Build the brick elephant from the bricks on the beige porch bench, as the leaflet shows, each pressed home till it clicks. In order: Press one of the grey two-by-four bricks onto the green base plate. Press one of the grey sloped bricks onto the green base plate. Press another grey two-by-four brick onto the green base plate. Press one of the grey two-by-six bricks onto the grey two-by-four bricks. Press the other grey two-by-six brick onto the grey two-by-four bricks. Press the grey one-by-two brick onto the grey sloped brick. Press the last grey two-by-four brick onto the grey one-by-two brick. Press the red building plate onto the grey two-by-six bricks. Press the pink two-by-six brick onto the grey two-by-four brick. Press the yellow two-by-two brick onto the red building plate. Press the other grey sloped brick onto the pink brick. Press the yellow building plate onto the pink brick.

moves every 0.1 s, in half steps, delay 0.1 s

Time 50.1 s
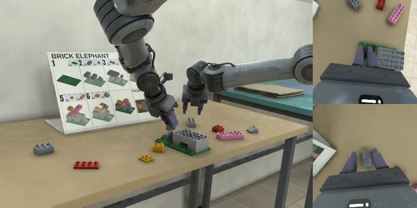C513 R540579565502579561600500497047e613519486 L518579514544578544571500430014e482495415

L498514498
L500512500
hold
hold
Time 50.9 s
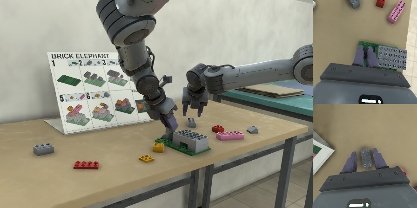C513 R540583564502579561600500497047e612519485 L518581513545578544570500428014e483496415

R500528500 L500508500
R500516500 L500512498
R500506500 L500514498
L500512498
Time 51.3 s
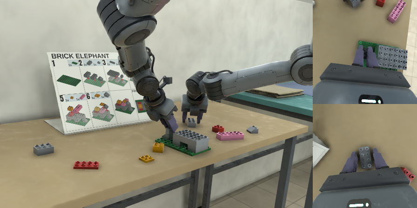C513 R540589565502579561600500497047e610519484 L518582513545578544570500428014e484496415

L501514496
hold
hold
hold
L500510498
L500504498
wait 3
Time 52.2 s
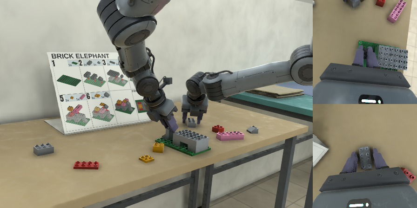C513 R540589565502579561600500497047e610519484 L518582513545578544570500428014e484496415

hold
R500502500500500500460 L500504500500500500518
R500502500500500500460
R500500500500500500460
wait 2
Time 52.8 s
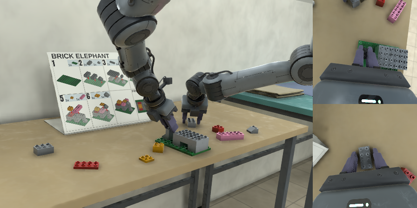C513 R540589565502579561600500497044e610519484 L518582513545578544570500428018e484496415

R500500500500500500463
hold
hold
R500492498 L500490500
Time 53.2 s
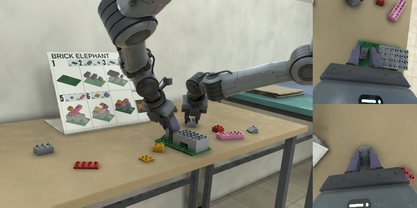C513 R540589565502579561600500497030e610519484 L518583513545578544570500428032e484496416

R499476496500498500500 L500472500
R493466481500492500500 L489458490500496500500
R482464459500482500500 L472454473500490502500
R475468437500474500500e541512486 L451462450498480502500
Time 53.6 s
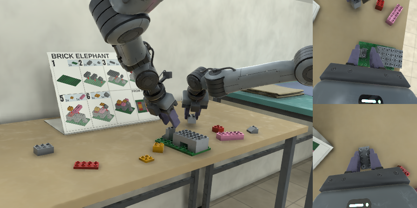C513 R538582560498579561600500503030e616520484 L515575511543578546572501431032e477495410

R471470425500470500500e539512482 L436478431498472500500e449512399
R470474420500468500500e539510484 L425490423500468500500e455514388
R470478420500466500500e536508487 L421498421500468500500
R470480422500466500500e532508487 L419500421500468500500
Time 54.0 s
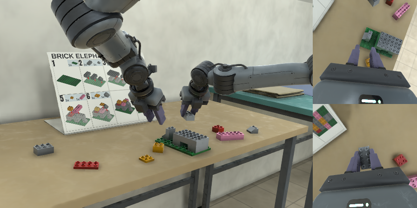C513 R532576543483579559596500528030e624522481 L500571495531579553586500449032e467496387

R468482422500466500500e526506486 L419502421500466500500
R468486420500466500500e523506485 L421504421498466500500
R470488420500466500500e519506485 L421506421498466500500
R469490424500468500500 L421510421500466500500
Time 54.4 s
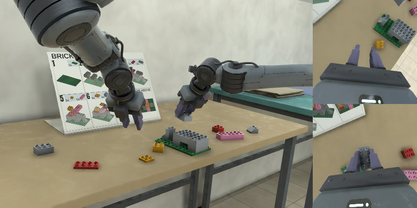C513 R525572526469579553586500551030e630524478 L482572478516579559596500473032e462494365

R471494427500470500500 L419512421500468500500
R475500437500474500500 L423514423498470500500
R481506451498480500500 L428514430498470500500
R487510468498486500500 L439518440500474500500
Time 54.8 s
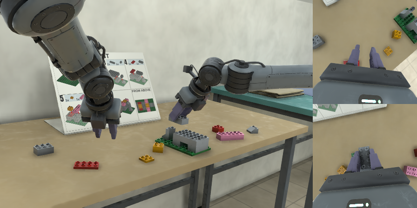C513 R520572513460579547575499566030e631524477 L467574463504580560600500494032e461490352

R493512483500492500500 L453520452500480502500
R497508493 L468518469500486502500
R500502500 L482514485500492500500
L493510495
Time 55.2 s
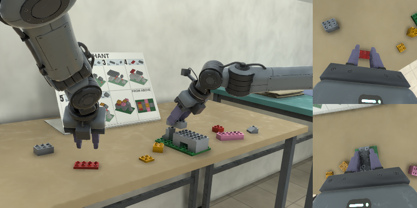C513 R519574509458579544572500570030e631524475 L458578453495580560600500508032e462488344

hold
hold
hold
R500508500
R502514500500498502500e502504488
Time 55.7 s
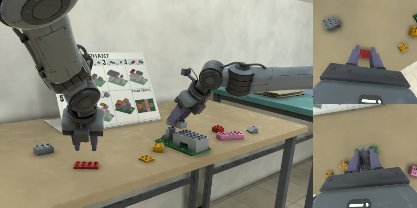C513 R519574509458579544572500570030e631524475 L457579453495580560600500508032e462488344

R500514500
R500510498
R500506500
L500500500
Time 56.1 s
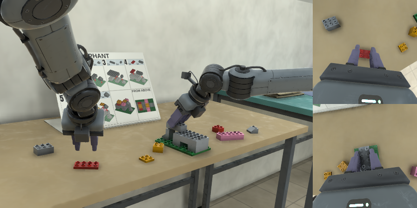C513 R519577509457579544571500570030e631525474 L457579453495580560600500508032e462488344

hold
hold
R502508500 L500500500500500500540
R502512500 L500500500500500500540
R502516498 L500500500500500500540
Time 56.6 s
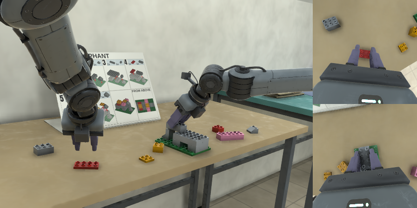C513 R519577509456579544571501570030e631525474 L457579453495580560600500508032e462488344

R504518499 L500502500500500500540
R504516499 L502516500500500500540
R504518499 L504532499500500500529
L506542499
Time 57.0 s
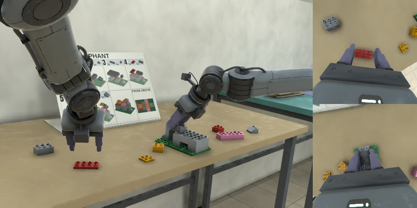C513 R519578509456579544571500570030e631525474 L457582453495580560600500508072e463490345

R504516499 L502544498500502500500
R502510498 L502534498
R502504500 L502520498
R502502500
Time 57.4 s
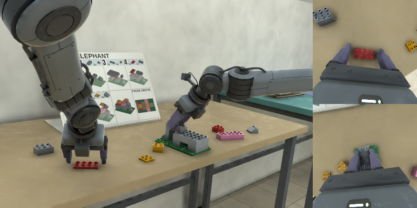C513 R519578509457579544571500570030e631525474 L458590453496580560600500507080e465494347

hold
hold
hold
R500502500500500498518 L500500500500500500460
L500500500500500500460
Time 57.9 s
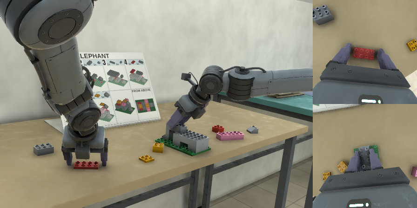C513 R519578509457579544571500570030e631525474 L458590453496580560600500507080e465494347

L500500500500500500460
hold
L500500500500500500460
L498500500500500500490
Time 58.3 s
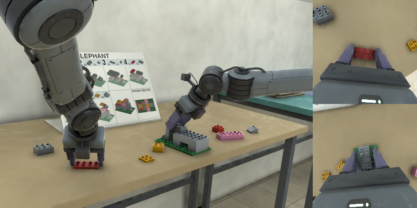C513 R519578509457579544571500570048e631525474 L458590453496580560600500507063e465494347

R500490500 L502492500500498500490
R500472500 L506478503500498500490
R508460503500496500500 L519468511500496500500
R519458507498486500500 L541466525500490500500
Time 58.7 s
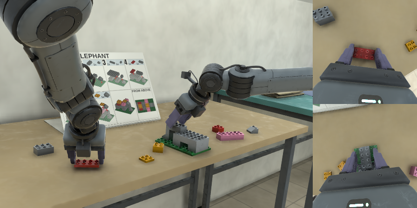C513 R519574509457579544571500570048e633524475 L459587454495580560600500509062e464492346

R534466513498476500500e544508464 L565472537500484500500
R548482518500470500500e550508453 L578478543500480500500
R556496519500466500500 L582478545500478500500
R556502519500462500500 L582480547500478500500
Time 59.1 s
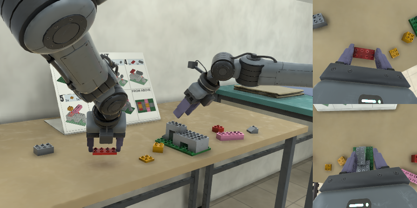C513 R526568512451579536559500581048e640526469 L471581461488580559598500519062e466496349

R556504519500462500500 L581482549500478500500
R556506519500462500500 L582484547500478500500
R556508519498462500500 L582484547500478500500
R556510517498462500500e529480537 L582486547500478500500
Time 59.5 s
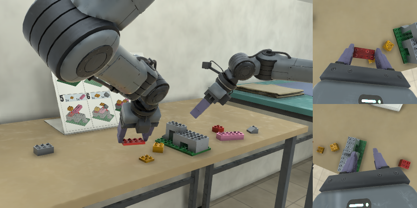C513 R539569516442579519531499595048e650523470 L491577472478580556593500537062e475508361

R556510519498464500500 L582488547500476500500
R556514517498464498500 L582490545500478500500
R556514519500462498500 L584490548500478502500
R555514521500462500500 L582492547500478502500
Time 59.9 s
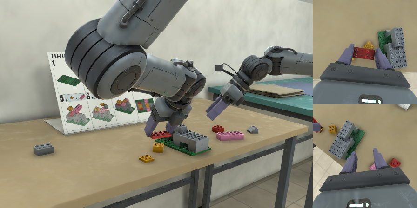C513 R552571520440580502503500600048e657517479 L509574482468580551585500553062e483514380

R556516519500464500500 L580494545500478500500
R552520516500466500500 L576498542500480500500
R545522513498470500500e510470542 L565502535500482500500
R535522511498476500500e510468542 L550506528500486500500
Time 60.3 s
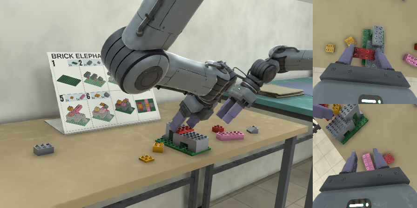C513 R564575524441580486477500597048e660511488 L526573492460580545575500566062e494514399

R525518508500484500500e509472532 L533510519500492500500
R514516502500492498500e505482519 L517512509500496500500
R504512499e502490510 L506508501
hold
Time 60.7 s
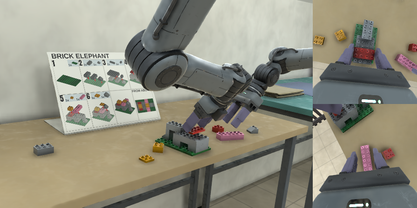C513 R569579525443580480467500594048e662506493 L533575495457580543571500570062e500515403

R500500502
hold
L500502500
L500504500
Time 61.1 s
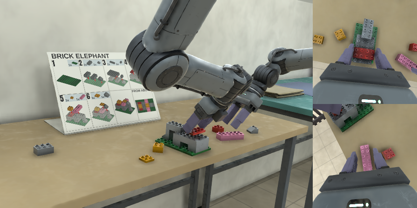C513 R568579526443580480467500594048e662506493 L533575495458580543571500570062e500515403

L500510500
L500512500
L500512498
L502508498
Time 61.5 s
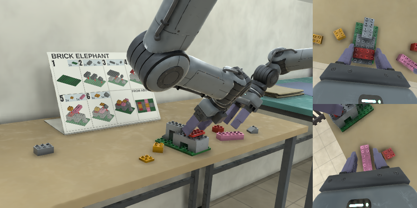C513 R568579526443580480467500594048e662506493 L533577495457580543571500570062e500515403

L500504500
hold
hold
R502514500 L500502500
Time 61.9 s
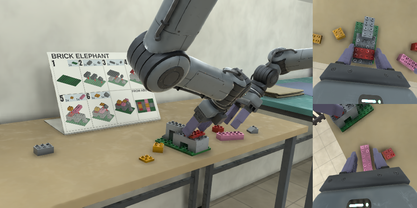C513 R568579525443580480467500594048e662506493 L533578495458580543571500570062e500515403

R502530500 L502500498
R500538498 L502502498
R500538500 L500504500
R500528500 L500510500
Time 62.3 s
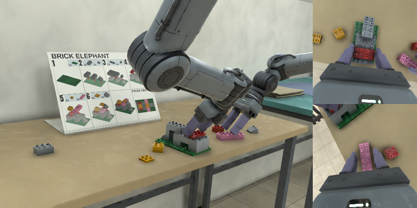C513 R569587525443580480467500594048e659508492 L533578495458580543571500570062e500515403

R500516500 L498516498
L498522498
R502502500 L499526496
R502500500 L499526496
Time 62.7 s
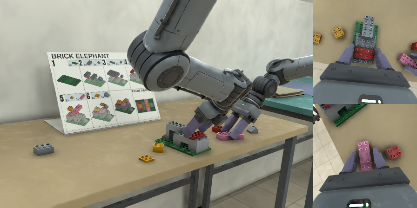C513 R568589525443580480467500594048e659508492 L533579495457579543571500570063e500515403

L499524496
hold
L499520496
L498512498
L498502500
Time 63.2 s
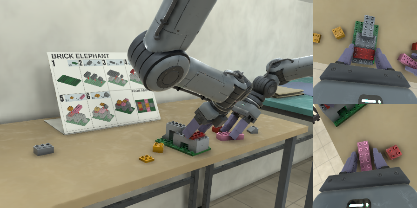C513 R568589526443580480467500594048e658508492 L533579495457579544571500570063e501515404

L498500500
hold
L500500500
hold
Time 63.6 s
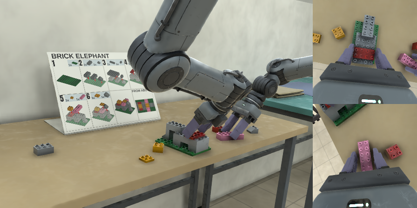C513 R569589525443580480467500594048e659508492 L533579495458579543571500570062e500515403

R500500500500500500460 L500500500500500500517
R500500500500500500460
R500500500500500500460
R500500500500500500460
R500500500500500500467
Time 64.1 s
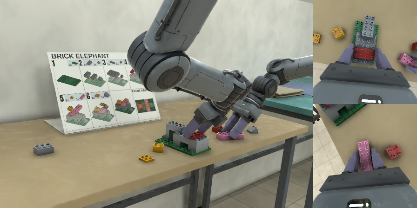C513 R569589525443580480467500594032e659508492 L533579495458579543571500570069e500515403

hold
L500498500
L500484500
R500498500 L498468500500502500500
R496484499 L488462496498510500500
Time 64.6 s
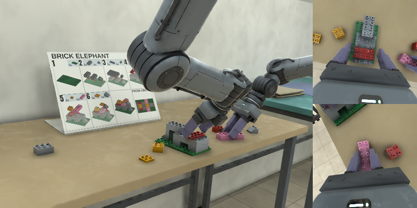C513 R569589525443580480467500594030e659508492 L533577495458579544572500570079e499514403

R490470496500498500500 L475466492498518500500
R472462485500492500500 L465476490500526500500
R451458476500486502500 L459486490500532500500e465508436
R432458467500482500500e461496528 L457492487500534500500e473512427
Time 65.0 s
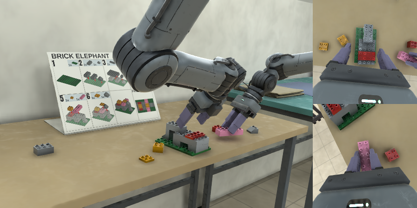C513 R565582523444580478463500593030e657508494 L527570493465580549582500558079e491515393

R423460462500480500500e450494535 L458496485500534500500
R419462461500478500500e441490539 L457498487502534500500
R419466459500478500500e435484542 L457500489502534500500
R419470459500478500500e429482541 L459502488500532500500
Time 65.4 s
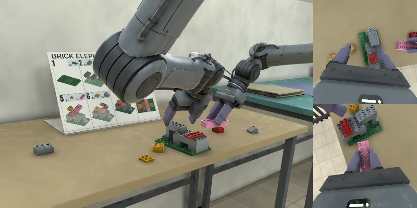C513 R548573515448580470449500586030e645505503 L518569490479580557594500535079e487516378

R419474461500478500500e423480539 L460504486500532498500
R421478461500478500500e420482532 L458508485500534498500
R427484464500480500500e421480526 L458508485500534500500
R442494471500484500500e433484516 L461510488500532500500
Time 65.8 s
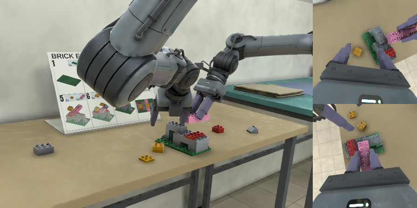C513 R532569508453580463437500578030e632502508 L510570488492580560599500513079e484515372

R457502479500488500500e446486510 L467514489498528500500
R476508486500492500500e467490507 L473516490498524500500
R490510496e485492506 L479518493500518500500
R498506500 L489516494500510498500
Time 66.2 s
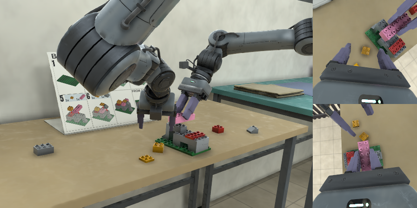C513 R522568503457580458430500571030e621499511 L503573485505580560600500491079e478511369

L496512497500504498500
L496506499500502500500
hold
hold
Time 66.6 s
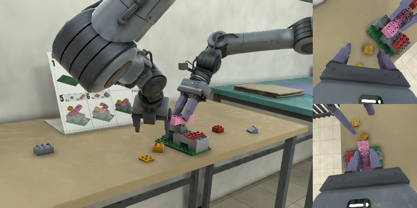C513 R522569502457580458430500571030e620498511 L501575485509580560599500486079e477510369

hold
R498508500
R498514500
R498512500 L500500500
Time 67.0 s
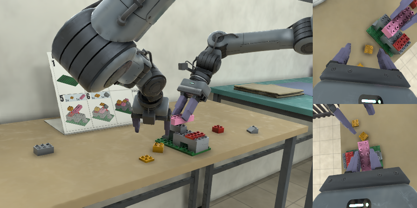C513 R522570503457580458430500571030e620499511 L501575485509580559599500486079e477510369

R500510500
hold
R500502500
hold
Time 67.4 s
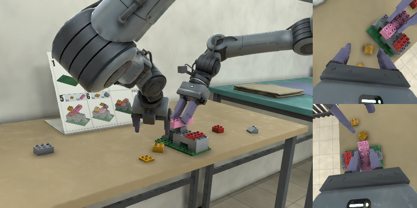C513 R522572502457580458430500571030e619499511 L501575485508580559599500486079e477510369

hold
R500508500
R502514500
R502516498
R502516498
R502516498
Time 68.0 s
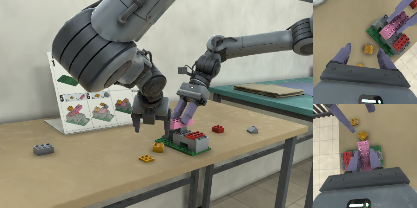C513 R522573503457580458430500571030e619499511 L501575485508580560599500486079e477510369

R502518498500500498500
hold
R502516498
R502510498
R500504500
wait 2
R500502500500500500500
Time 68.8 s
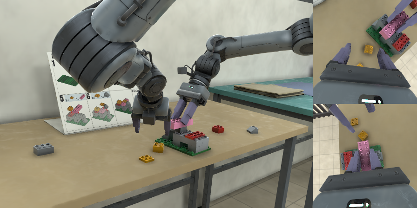C513 R521573503457580458429500571030e619499511 L501575485508580559599500486079e477510369

hold
R500504500500500500518 L500500500500500500468
hold
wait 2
R500500498
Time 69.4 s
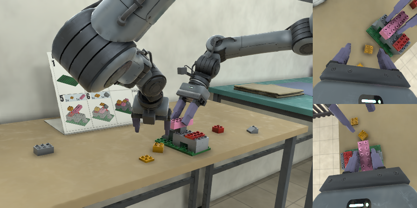C513 R521573503458580458429500571048e619499511 L501575485508580559599500486070e477510369

hold
hold
hold
R500496500 L502498500
R500482500 L507490505
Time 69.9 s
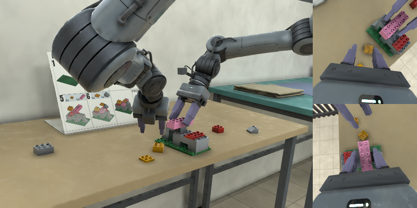C513 R522573502457580458429500571048e619499511 L501575485508580559599500486047e477510369

R504468503 L514480512
R518460515500504500500 L525486524e513510520
R536460526500508500500 L530500527
R563476538500512500500 L524522516
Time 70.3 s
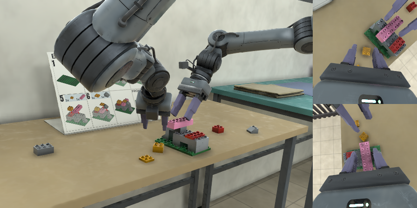C513 R524566504456580459431500572048e625497513 L505573488508580560599500486047e479511373

R579494549498516502500 L509536505
R585504552498518502500 L500532498
R585508554500518502500 L500518500
R584510556500518502500
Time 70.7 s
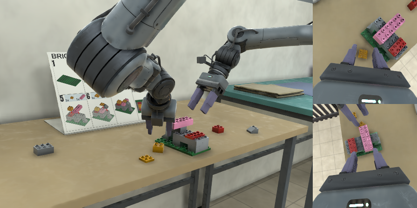C513 R541564515451580464440500580048e644493513 L507579489509580559599500486047e481513374

R586512556498518500500 L500502500
R585514554498518500500e567482486
R585516552500518502500 L500500500
R585518552500518502500
